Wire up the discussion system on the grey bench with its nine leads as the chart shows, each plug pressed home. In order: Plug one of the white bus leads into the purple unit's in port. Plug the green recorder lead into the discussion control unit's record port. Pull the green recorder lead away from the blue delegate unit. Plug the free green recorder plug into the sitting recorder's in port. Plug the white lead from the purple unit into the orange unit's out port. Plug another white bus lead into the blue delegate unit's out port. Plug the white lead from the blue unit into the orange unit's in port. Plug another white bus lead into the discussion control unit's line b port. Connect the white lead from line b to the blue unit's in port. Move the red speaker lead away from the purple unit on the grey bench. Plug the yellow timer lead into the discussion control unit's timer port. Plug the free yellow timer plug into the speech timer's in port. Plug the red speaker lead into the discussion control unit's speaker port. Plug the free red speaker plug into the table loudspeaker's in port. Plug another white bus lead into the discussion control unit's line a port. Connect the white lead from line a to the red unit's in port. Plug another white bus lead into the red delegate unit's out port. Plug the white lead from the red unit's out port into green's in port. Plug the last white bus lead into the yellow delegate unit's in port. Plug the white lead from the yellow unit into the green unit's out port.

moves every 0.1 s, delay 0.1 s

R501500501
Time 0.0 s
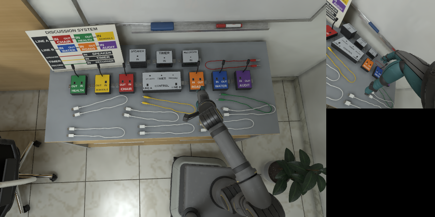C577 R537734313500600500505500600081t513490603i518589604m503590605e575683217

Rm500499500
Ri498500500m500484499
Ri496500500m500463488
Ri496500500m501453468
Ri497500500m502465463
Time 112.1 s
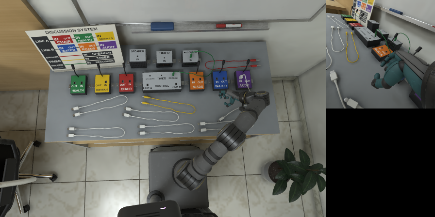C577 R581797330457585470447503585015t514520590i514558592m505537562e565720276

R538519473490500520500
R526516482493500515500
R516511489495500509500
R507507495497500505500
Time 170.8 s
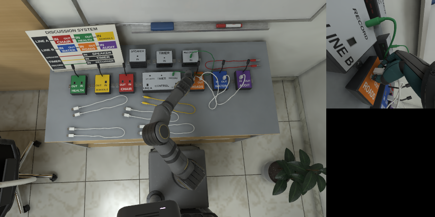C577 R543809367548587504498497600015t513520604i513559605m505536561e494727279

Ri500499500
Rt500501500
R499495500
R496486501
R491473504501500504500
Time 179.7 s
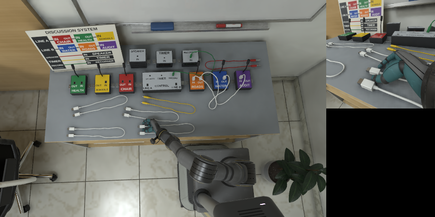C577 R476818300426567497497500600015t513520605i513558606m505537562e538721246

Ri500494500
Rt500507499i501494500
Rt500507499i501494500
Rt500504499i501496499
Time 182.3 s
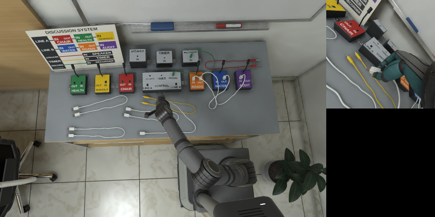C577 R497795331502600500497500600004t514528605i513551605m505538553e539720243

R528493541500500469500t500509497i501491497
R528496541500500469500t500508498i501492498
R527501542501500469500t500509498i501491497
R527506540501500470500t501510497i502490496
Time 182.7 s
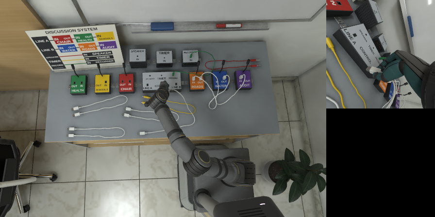C577 R508792345539592500498500600005t514527605i513551606m505538553e533730253

R523512533501500475500t501512496i502488496
R518515525500500482500t500508498i501493498
R511515515500500490500t500506498i501494498m500500501
R506511508i501494498m500499501
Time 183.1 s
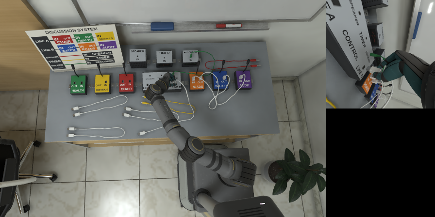C577 R517795357566576501498500600005t514528605i513551605m505538553e531744266

R502507502m500499502
hold
hold
hold
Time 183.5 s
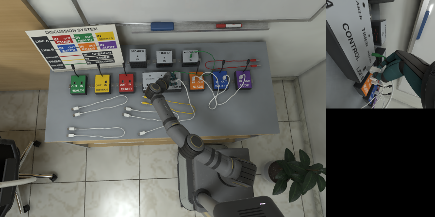C577 R518798359568573501498500600005t514527604i513551605m505537555e531747268

hold
R500501500500500498500
R500502499500499496500
R500504499499499494500
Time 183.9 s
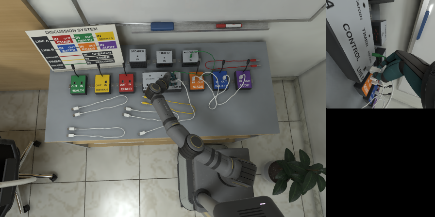C577 R518798359569573501498500600005t514527604i513551605m505537555e531747268

R500504499499499494500
R501504500499500495500
R501504500
R502503500
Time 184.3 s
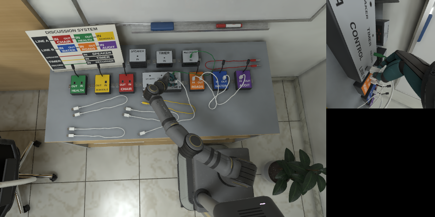C577 R518799359573568501497501600005t514527604i513551605m505537555e530750269

R502501501
R502500501
R502500501
R501502501
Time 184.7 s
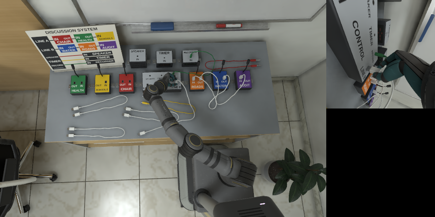C577 R518800359574567501498501600005t514527604i513551605m505537555e531751269

R501503500
R501503500
Ri501493498
Rt501508498i501492498
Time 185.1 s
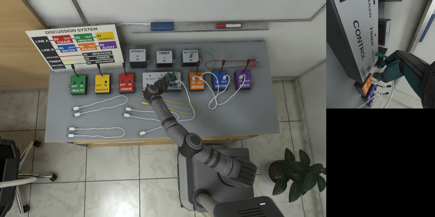C577 R518801359574567501498501600005t513527604i513551605m505537555e530751269

Rt501509498i501490497m500501499
Rt502510498i502489497m500501498
Rt502512497i502487496
R501502500t502513496
R501504500i502487495
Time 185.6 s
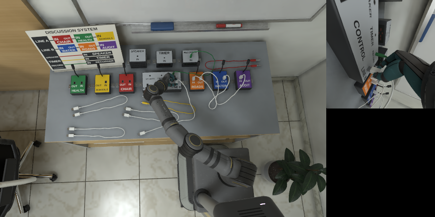C577 R518801359574567501498501600005t513527605i513551605m505538553e530751269

R501506500
R501507500
hold
hold
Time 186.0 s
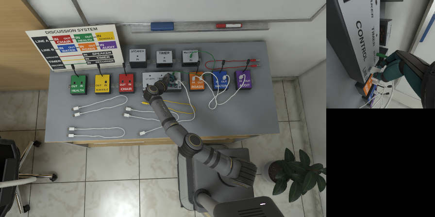C577 R518802359574567501498501600004t512528605i513551605m505538553e530752269

hold
R501501500500496500500t504515495i503485495
R501500500500493500500i503484494
R501500499500491500500
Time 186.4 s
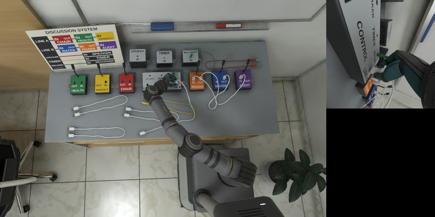C577 R518802359574567502497501600004t512528605i513551605m505538553e530752269

R501501499500493500500
R501502500500499500500
R501502501500507501500
R501503503500512501500
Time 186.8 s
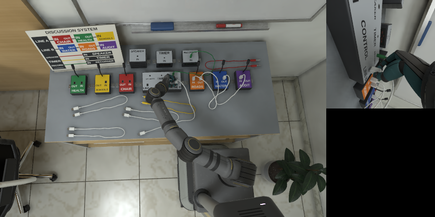C577 R518802359574567508489501599004t513528604i514551605m505538553e529749265

R501503503499514500500
R501503502499512500500
R502503501499509500500
R502503500500501500500
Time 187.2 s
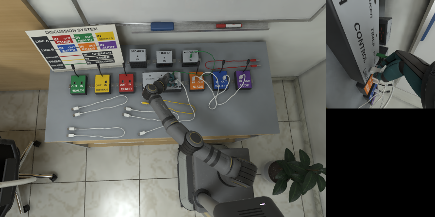C577 R518802359574567497503501600004t512528604i514551605m505538553e532755273

R502504499500494500500
R502504498500492500500t505516495
R502504498500493500500
hold
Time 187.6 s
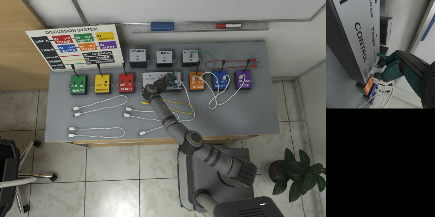C577 R518802359574567499501501600004t512528604i514551605m505538553e531754272

R501504500499498501500
hold
Rt506515494
hold
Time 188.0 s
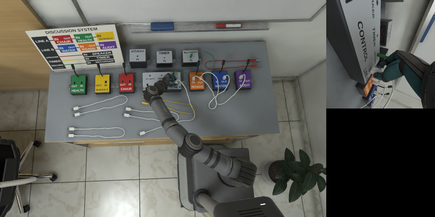C577 R518802359574567502497501600004t512528604i513551605m505538553e530752269

Rt506519493i503481492
R502501500500500506500t507529486i506472485
R503499500499500512500t508533483i507468482
R504499500499500517500t508533482
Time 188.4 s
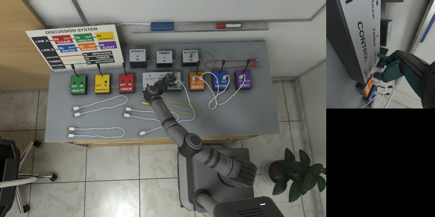C577 R518802359573568502497501600003t512528604i513551605m505538553e530752269

R504499501499500519500
R504500501499500519500i507469482
R503500500499500518500
R503502499500501513500
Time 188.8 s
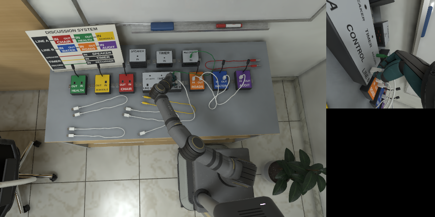C577 R519802359558582501497501600003t514529604i513550605m505538553e531742266

R502505498
R501507497
R500509498499500501500
R500511498
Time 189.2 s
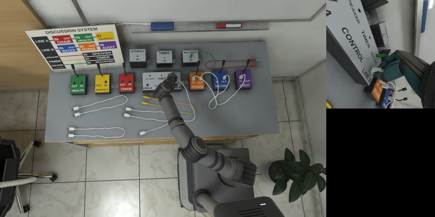C577 R519802359548588501497501600003t513529604i513551605m505538553e532738264

R500513499
R501512499
R501511499
R501510499t504532483i507468481
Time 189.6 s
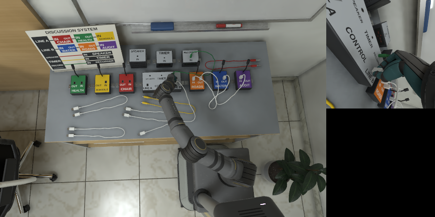C577 R519804358548588501497501600003t515529604i513551605m505538553e532739265

R501510499t503532482
hold
hold
hold
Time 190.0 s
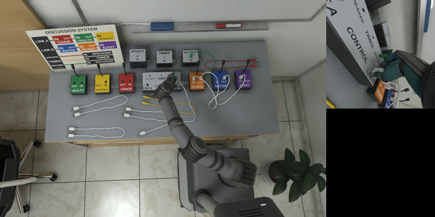C577 R518805358548588501497501600002t513530604i513551605m505538553e532739265

R501500501500500500500
hold
hold
hold
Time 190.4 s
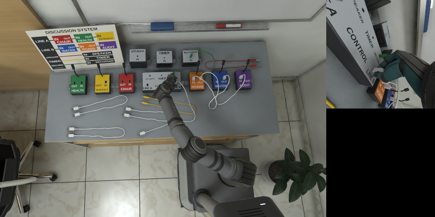C577 R518805358548588501497501600002t513530604i513551605m505538553e532739265

R501500501
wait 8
Rt502521492i504479491
Rt500504499i500496499
Rt500499500i500501500
R501500500t500499500i500502500
Rt500499500i500502500
Rt500498500i500502500
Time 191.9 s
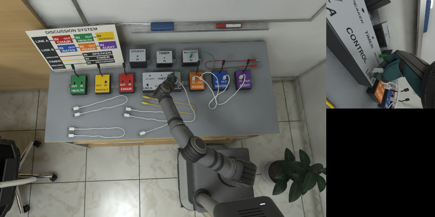C577 R518805359548588501497501600007t513527604i513554605m505538553e532739265

Rt500493500i500505500m500499502
Rt500493500m500499503
Rt500495500i500502500m500498506
Rm500499506
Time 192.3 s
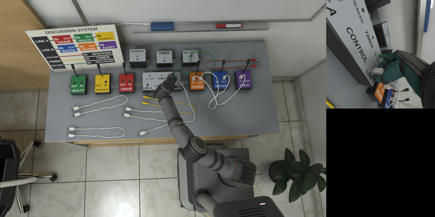C577 R518805359548588501497501600014t513521604i513558605m505537555e532739265

Rm500500505
R501500500m500500502
R500497500m500500502
R498488499m500501502
R495480499500499502500m500501501
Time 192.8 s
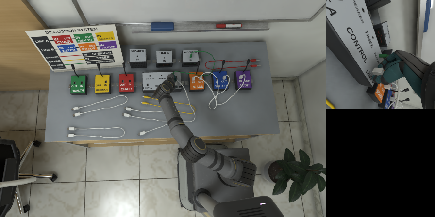C577 R518805358548588501497501600015t513520604i513558605m505536561e532739264

R494476497502499505500
R494477497503499509500
R495479496503499511500
R494479495504498514500
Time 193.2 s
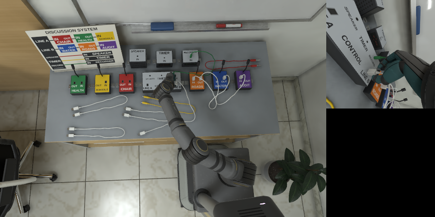C577 R516798358544590503496499600015t513520604i513558605m505537562e533734262

R491476490505497519500
R488474484507496524500
R486475478507495528500
R485480473507494529500
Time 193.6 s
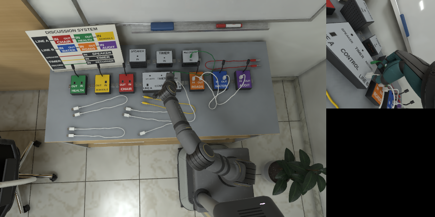C577 R512790355524597509494492599015t513520604i513558605m505537562e538724256

R485486469507493529500
R484493464506492528500
R484499460505491528500
R483506456504490528500
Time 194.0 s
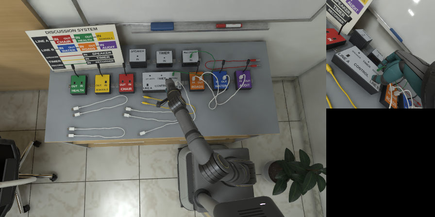C577 R506784345488598518491481598015t513520604i513558605m505537562e547712246

R483511452502489528500
R483516450500488526500
R483519449496487523500
R484522449493487520500
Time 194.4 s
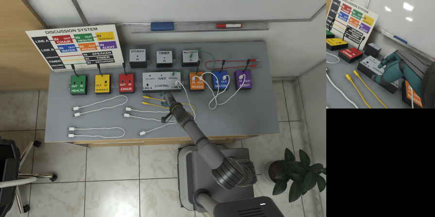C577 R498787328455587517486474595015t513520604i513558605m505537562e557705244

R484525449489488517500
R484529451486488515500
R484533453482489512500e483510509
R485535458481491509500
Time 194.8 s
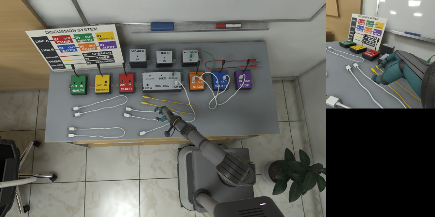C577 R492795310435576501477480595015t513520604i513558605m505537562e559704248

R488532467482493506500
R491527478486495504500
R494518488492497503500
R497511494
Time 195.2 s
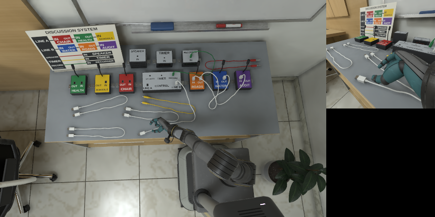C577 R487806296430568480470497595015t513520604i513558605m505537562e552709251

R499505498
hold
hold
hold
